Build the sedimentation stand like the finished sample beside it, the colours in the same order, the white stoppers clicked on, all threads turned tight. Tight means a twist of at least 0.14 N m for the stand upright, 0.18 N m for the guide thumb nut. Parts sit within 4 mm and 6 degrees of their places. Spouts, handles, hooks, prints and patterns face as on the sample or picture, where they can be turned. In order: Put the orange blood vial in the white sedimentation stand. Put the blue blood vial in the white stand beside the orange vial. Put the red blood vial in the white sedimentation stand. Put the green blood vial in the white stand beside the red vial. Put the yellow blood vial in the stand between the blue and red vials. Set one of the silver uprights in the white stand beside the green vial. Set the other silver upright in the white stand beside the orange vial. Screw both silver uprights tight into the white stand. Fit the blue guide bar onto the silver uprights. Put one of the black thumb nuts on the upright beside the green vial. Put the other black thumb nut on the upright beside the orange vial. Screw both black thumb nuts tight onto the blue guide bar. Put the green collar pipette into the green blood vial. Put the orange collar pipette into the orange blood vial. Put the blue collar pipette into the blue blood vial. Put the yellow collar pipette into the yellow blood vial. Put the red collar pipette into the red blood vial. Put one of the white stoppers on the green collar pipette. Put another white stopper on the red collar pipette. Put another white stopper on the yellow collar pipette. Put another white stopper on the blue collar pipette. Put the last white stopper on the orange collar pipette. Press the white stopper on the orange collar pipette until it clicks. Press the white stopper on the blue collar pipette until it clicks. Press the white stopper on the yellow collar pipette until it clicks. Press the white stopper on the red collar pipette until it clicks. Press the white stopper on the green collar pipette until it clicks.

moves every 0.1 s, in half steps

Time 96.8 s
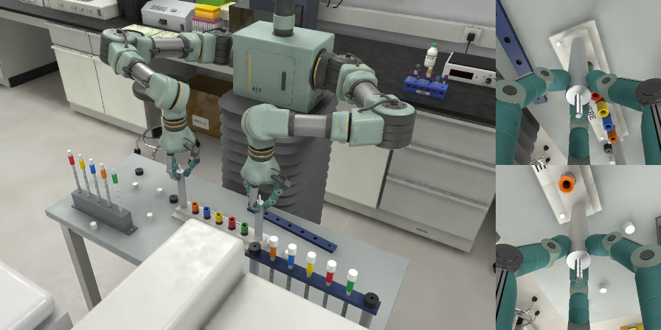C535 R454670487500600500400500495016t500485646i514508646m487509646e410598541 L509670454500600500453500412015t500516646i514492646m486493646e579608449

R501496504500648500500 L501496502500650500500
R501496504500648500500 L501494502500650500500
R501496504500648500500 L501496502500650500500
R501496502500648500500 L499496502500650500500
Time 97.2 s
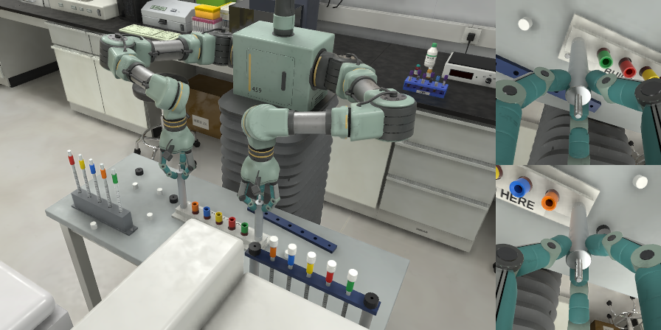C535 R454670487500600500427500568016t500485646i514508646m487509646e409602541 L509670454500600500404500472015t500516645i514492646m486493646e578603450

R501496504500648500500 L501496502500648500500i476515483m526513482
R501496504500648500500 L499494502500650500500
R501496504500648500500 L499494502500650500500
R501496504500648500500m524484482 L499496502500650500500
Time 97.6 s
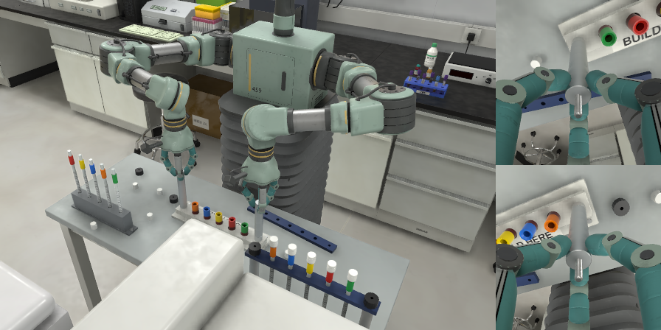C535 R454670487500600500497500600016t500485646i514507646m487509646e408606541 L509670454501600500413500550015t500516645i514492646m486493646e578599450

R501496504500648500500 L499496502501650502500
R501496504500648500500 L499494502501650502500
R501496504500648500500 L499494502500650500500
R501496502500648500500 L499494502500650500500
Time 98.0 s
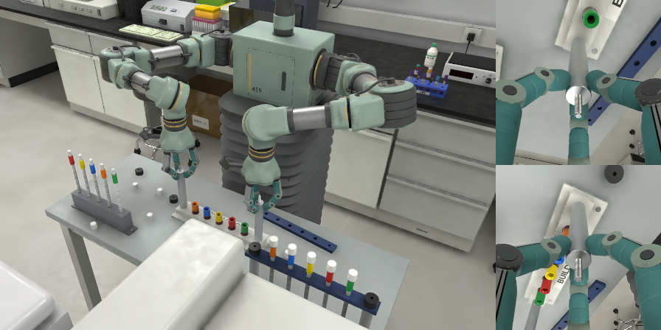C535 R454670487500600500569500572016t500484646i514507646m487508646e408611540 L509670454500600500476500597015t500516646i514492646m486493646e578596451

R501496502500648500500 L499496502500650500500
R501496504500648500500e502544493 L499496502500650500500
R501496504500648500500 L499496502500650500500
R501496504500648500500 L499494502500650500500
